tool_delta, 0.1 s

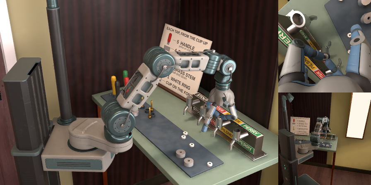R 327 898 1443, 0 100 0, -69 0 73, 11, tips 0 -15 127, 106 0 151, 0 15 127, -106 0 151. Base. Camera 1011, -1 46 89, 100 2 0

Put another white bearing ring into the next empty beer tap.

R500500499500500500501t500499500i500500500m500501500r500500500 B500500500
